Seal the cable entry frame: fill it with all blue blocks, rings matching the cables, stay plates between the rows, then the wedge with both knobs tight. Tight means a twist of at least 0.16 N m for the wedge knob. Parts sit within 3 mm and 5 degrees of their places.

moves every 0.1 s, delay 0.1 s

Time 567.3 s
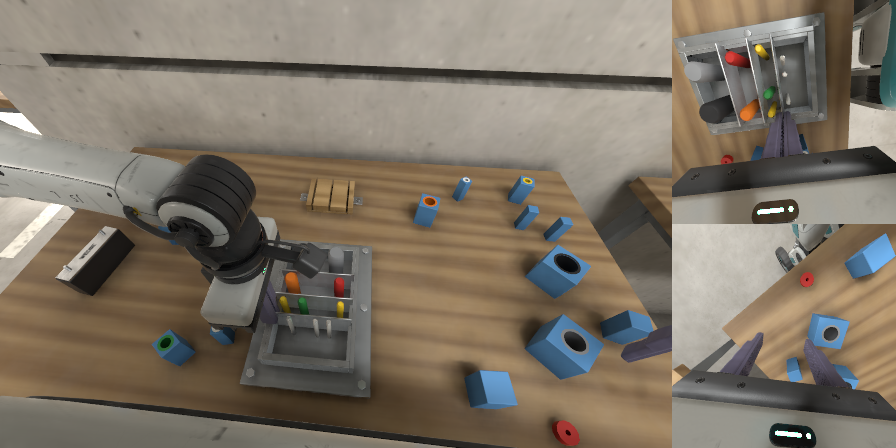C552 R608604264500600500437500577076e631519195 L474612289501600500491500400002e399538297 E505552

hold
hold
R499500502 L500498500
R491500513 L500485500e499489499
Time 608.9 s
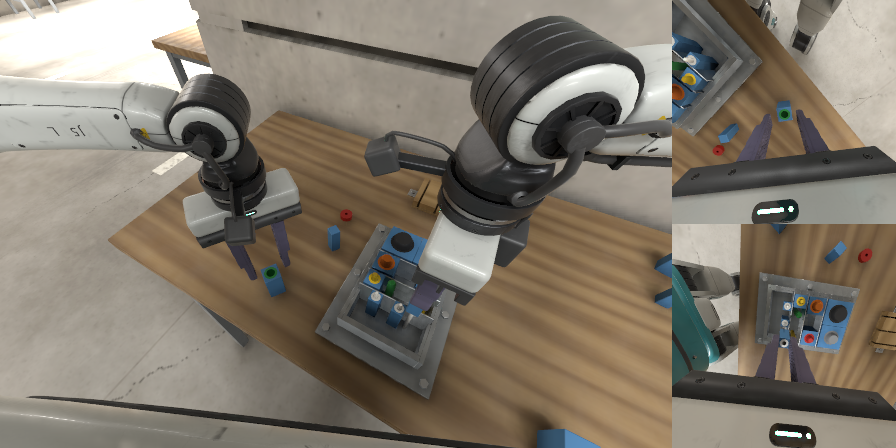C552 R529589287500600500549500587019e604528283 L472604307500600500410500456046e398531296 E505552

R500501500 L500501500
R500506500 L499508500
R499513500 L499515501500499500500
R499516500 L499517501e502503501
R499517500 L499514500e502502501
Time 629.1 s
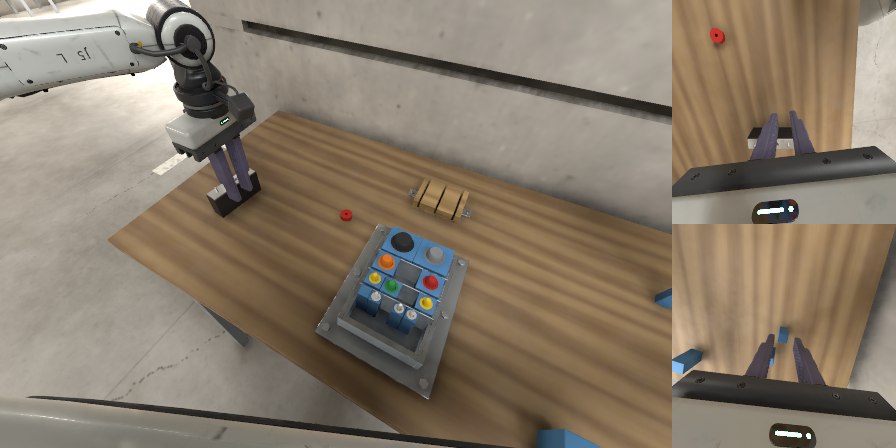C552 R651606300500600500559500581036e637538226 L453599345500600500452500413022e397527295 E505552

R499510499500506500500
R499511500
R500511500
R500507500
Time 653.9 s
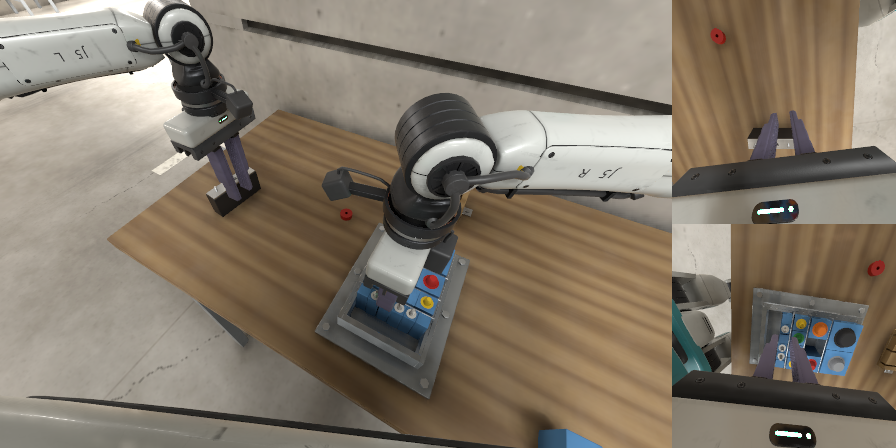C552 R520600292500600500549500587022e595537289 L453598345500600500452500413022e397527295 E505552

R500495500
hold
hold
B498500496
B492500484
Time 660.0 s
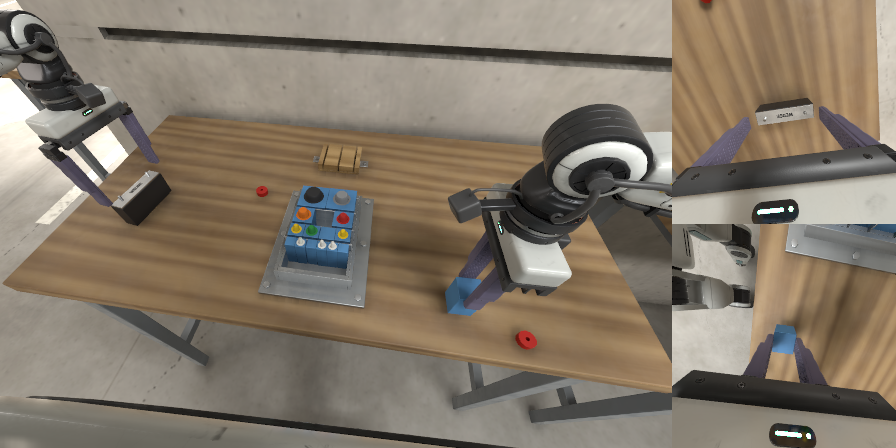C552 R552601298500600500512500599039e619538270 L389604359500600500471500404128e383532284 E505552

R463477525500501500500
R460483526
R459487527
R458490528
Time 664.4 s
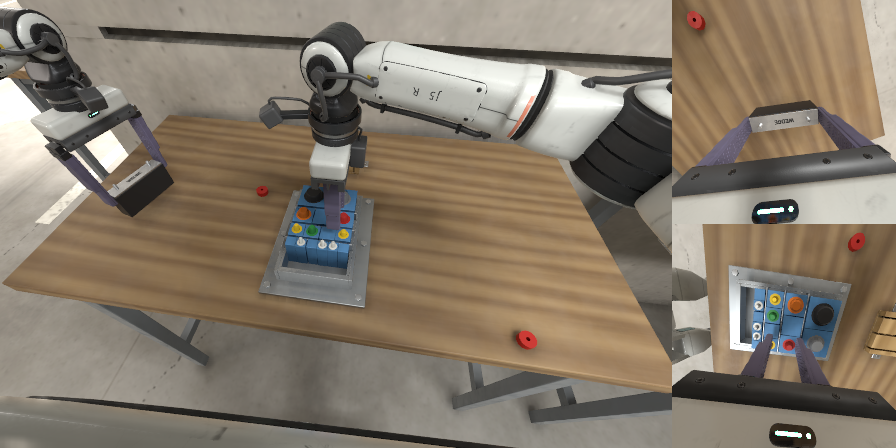C552 R505601330500600500517499599043e575536296 L399600355499600500453500412119e381530281 E505551

R545499472499503500500 L546485479499518499500e499491497
R545500472499503500500 L546488478499518500500e502491501
R545500471 L547490478500518500500e504494504
R545500471499502500500 L547492478500518499500e505496505
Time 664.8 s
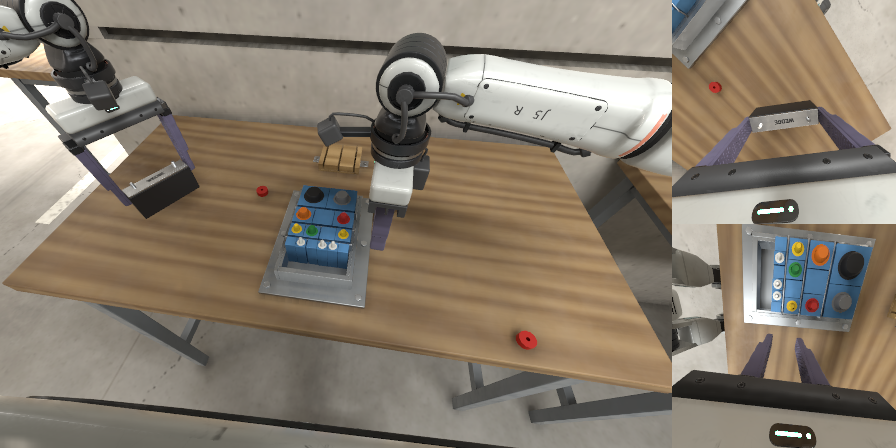C552 R524601318500600501521499598043e596537288 L419594345499600500430500428119e381527281 E505552

R545500471499503499500 L548494478499518499500e508495508
R545501471499503499500 L548494478499518500500
R545501472499503500500 L548495478500518500500
R545501472499503500500 L547496478500518499500
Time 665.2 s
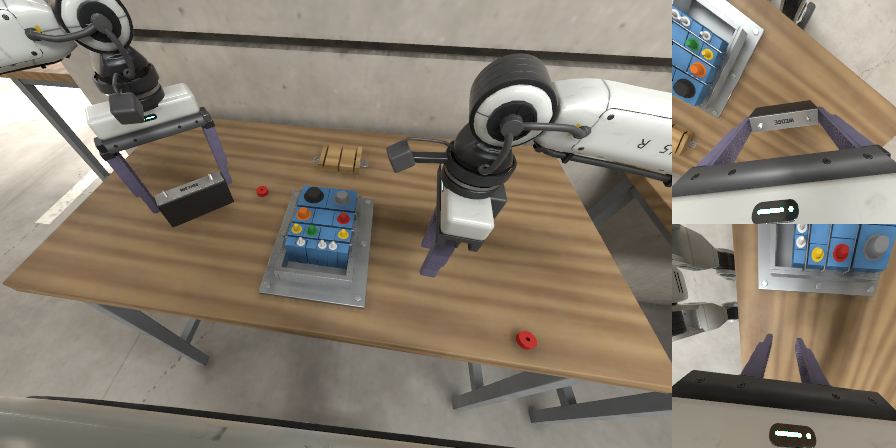C552 R543601305500600501525499597043e615538274 L440592336499600500413499450119e386525285 E505552

R544501472499503499500 L547497478500518499500
R544501472499502499500 L548497478500518499500
R544502472499502500500 L548497478499518500500e526493519
R544503471499503500500 L547498478499518500500e529492519
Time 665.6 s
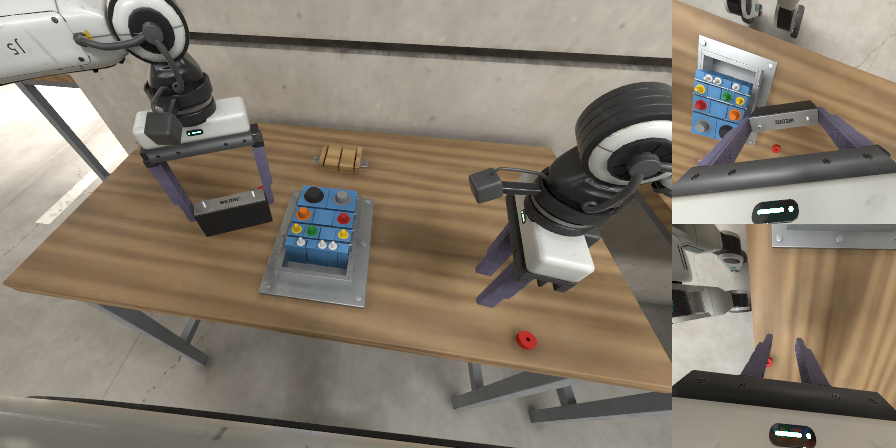C552 R563601293500600500528500596043e630538253 L460591326500600500403500475119e395523293 E505552

R541504474 L547498478500518500500e530494518
R534506479500502499500 L547499478500518499500e532496517
R524507485 L544499479500517499500e535497516
R512504492499501500500 L537499483500514500500e529496512
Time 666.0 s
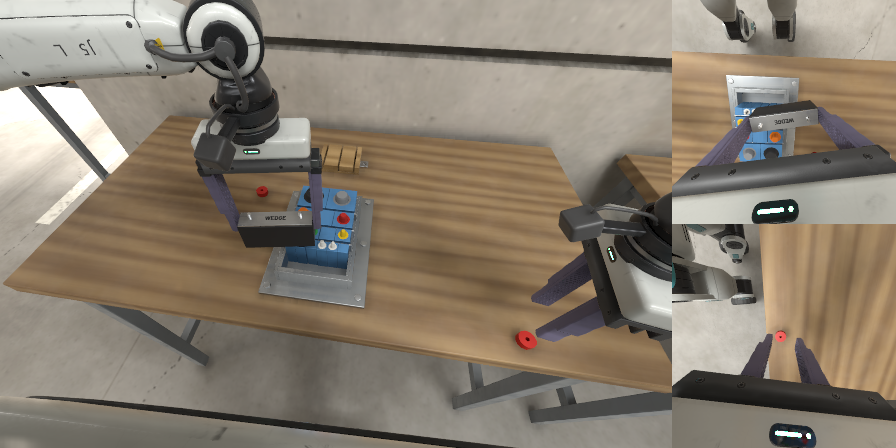C552 R579603283500600501532499595043e636538233 L481590317500600500400500503119e410521301 E505552

L526499488500510500500
L512499495
L503499499
hold
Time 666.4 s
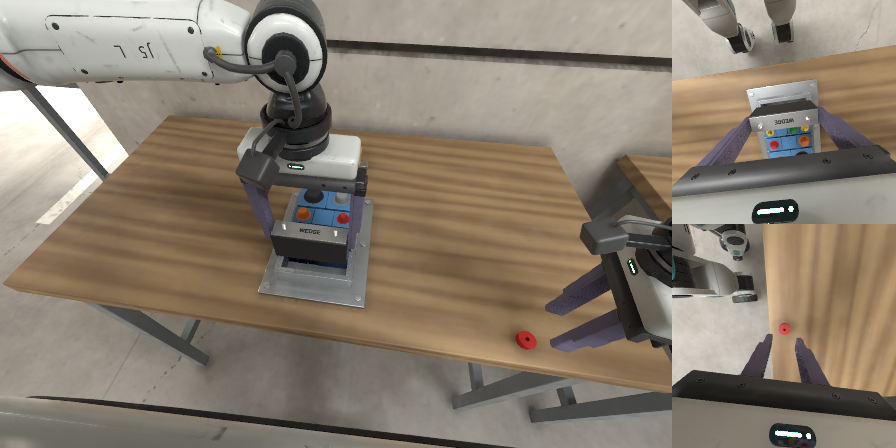C552 R580604282500600500532500595043e636538231 L490590312500600500401500515119e416521303 E505552

hold
R500516500 L500508500
R500531500 L499516500499500500500
R500536500 L499519500
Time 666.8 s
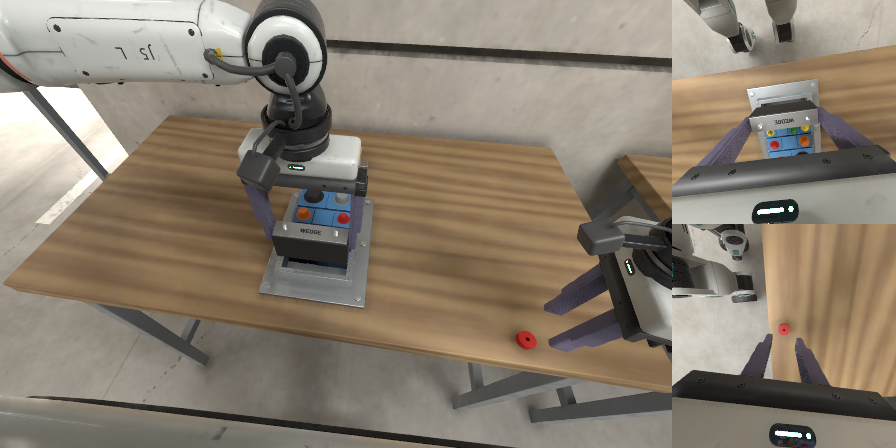C552 R580608282500600499532501595043e636539232 L490593312500600500401500515119e416523303 E505551

R500532500 L500516501
R500525500 L500512502
R500518500 L501508504
R500510499 L500506503
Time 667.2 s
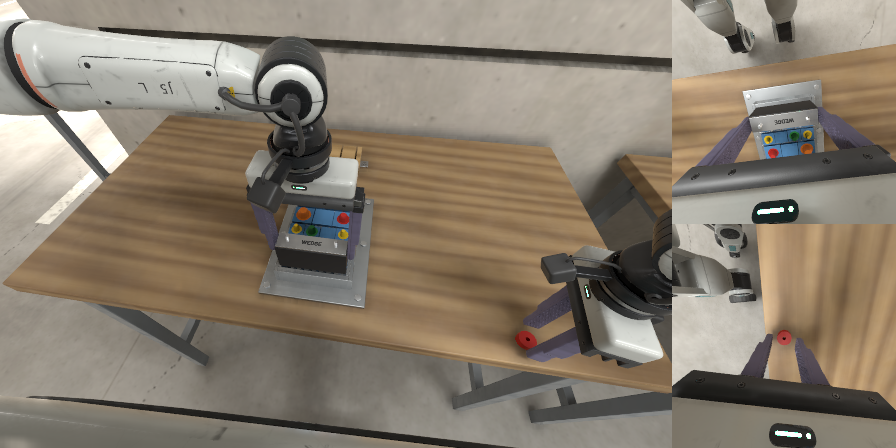C552 R580621282500600499532501595043e636542233 L490600313500600499401500514119e416526304 E505552

L500506500
L500506499
L500506500
hold
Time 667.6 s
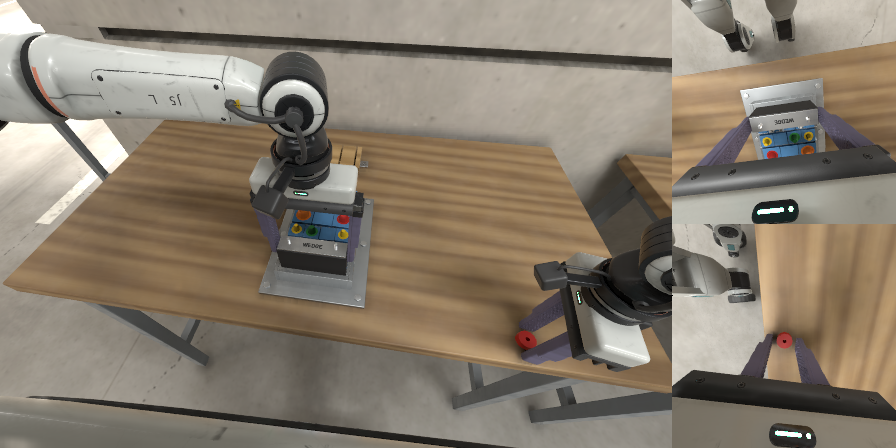C552 R580623282500600500532500595043e636542233 L490603314500600500401500514119e416528304 E505552

hold
hold
L500506499
L500514499
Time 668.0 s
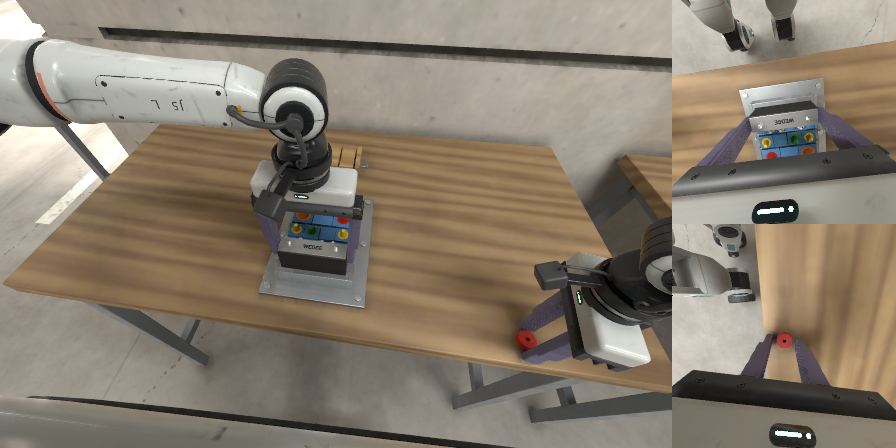C552 R580623282500600500532500595043e636542233 L490604314500600499401500514119e416528304 E505552

L500516499
L500513500
R500500500 L500507500
hold
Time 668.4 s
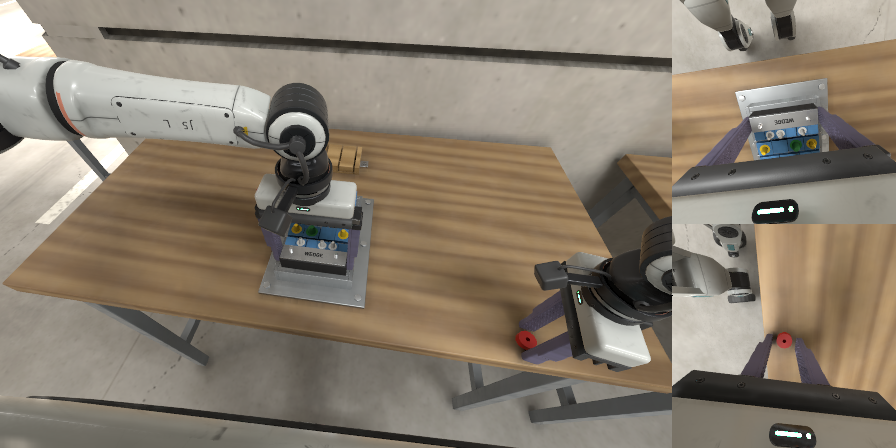C552 R580623282500600500532500595043e636542233 L490610314500600499401500514119e417531305 E505552

hold
R500500500500500499480 L500500500500500500510
hold
L500499500
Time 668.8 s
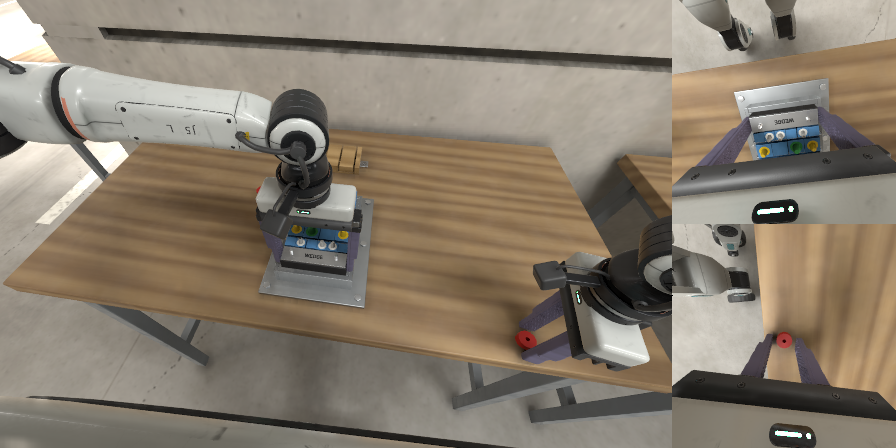C552 R580623282501600500532500595043e636542233 L490611314500600499401500514127e417532305 E505552

hold
hold
hold
L500498500
L500484500
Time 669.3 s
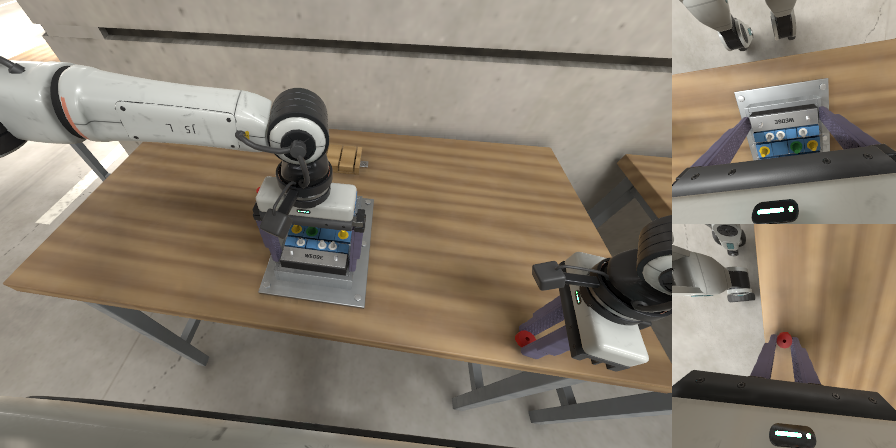C552 R580623282501600500532500595027e636542233 L490610314500600499401500515128e417531305 E505552

R499497500500500500490 L499470502500499500500
R494482502 L493475510500492500500
R487467505 L487487520500485500500e489490495
R476465509e495492527 L483495526500482500500
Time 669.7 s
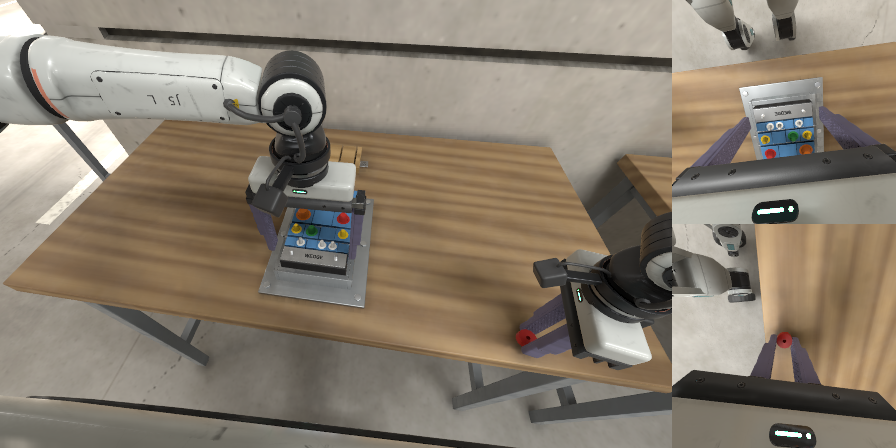C552 R579617282500600500532500595027e635541236 L488601317500600499400500506128e414526303 E505551

R466471513e488493543 L482498527500481500479
R459478516500499500500e481495552 L482499527500481500500
R455484517e478495552 L482500527500481500460
R454487518e472497551 L483500527500481501500
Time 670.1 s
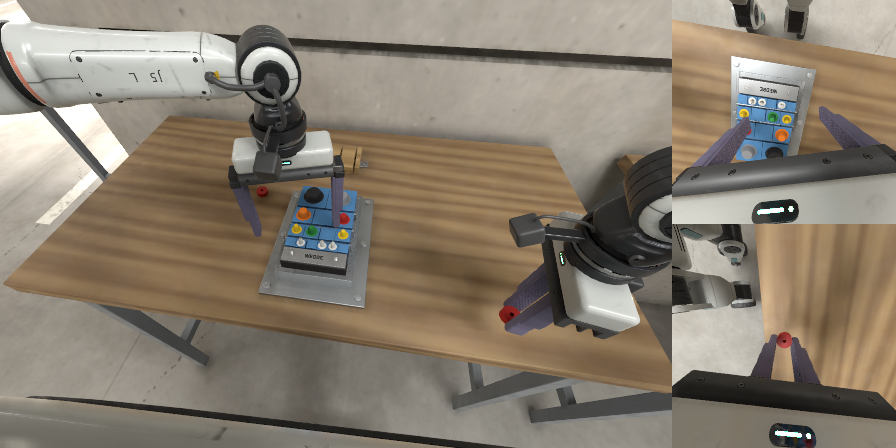C552 R563606288501600500531500595026e628539257 L481600328501600499402500478109e410526302 E505552

R454490518e469497548 L483499527501481501470
R453493518 L483500527501481500500
R453495518 L482500528500481500481
R452496518501499501500 L482500528500481500500
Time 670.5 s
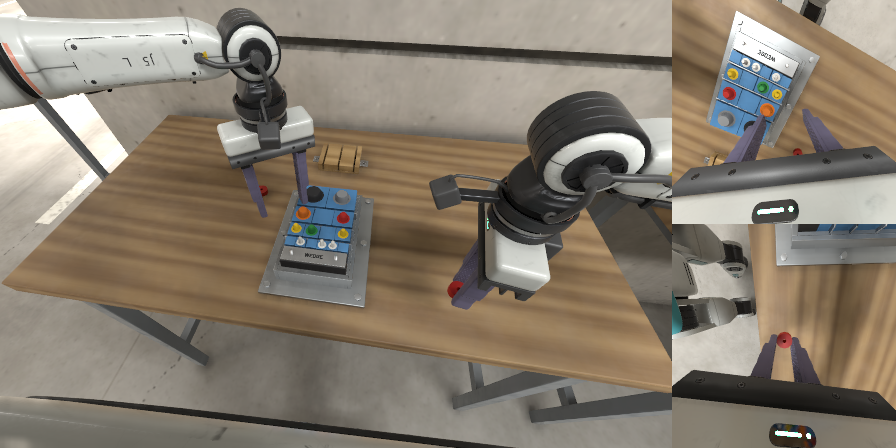C552 R543601296501600500531500595026e612537277 L473599340500600499413500451058e409526301 E505552

R453497518 L483501527501482500494
R453498518 L483501527501482500500
R453499518 L483501527501481500500
R453500518500499500500 L483502527500481500500
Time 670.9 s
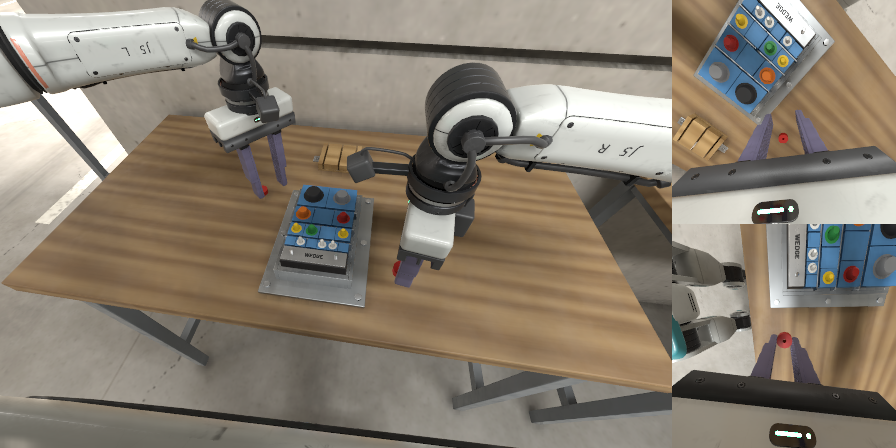C552 R522600304501600500531500595026e593537290 L465599352501600499430500428043e410528302 E505552

R454500518 L483502527500481500500
R461500516 L483503527501481501500
R471500512 L483504526501482501500
R484500507 L486507521501484500500
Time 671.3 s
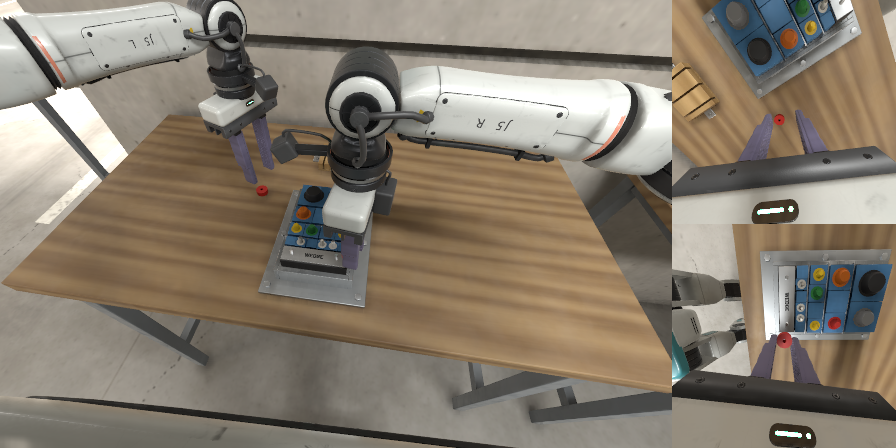C552 R506600310501600499530500595026e578536295 L459600362500600499451500413043e413529303 E505552

L490508516501487500500
L495505509
L499502503500498500500
hold
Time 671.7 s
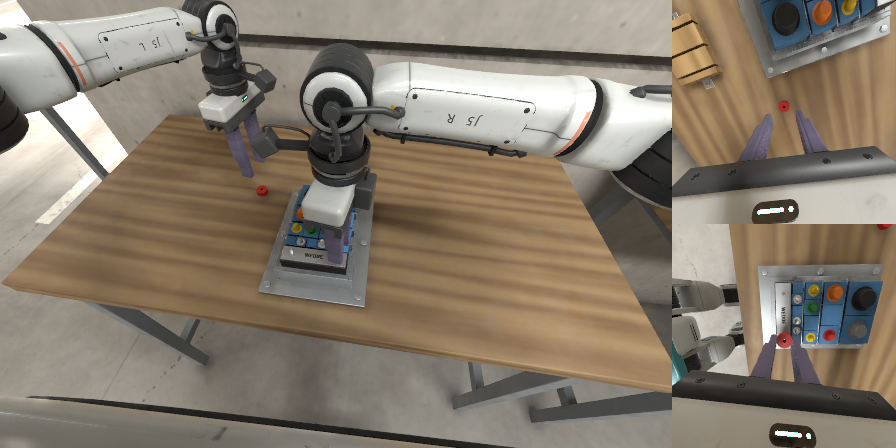C552 R501600312501600500530500595026e574536296 L454603370500600500468500405043e416531305 E505552

hold
hold
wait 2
R501500499
hold
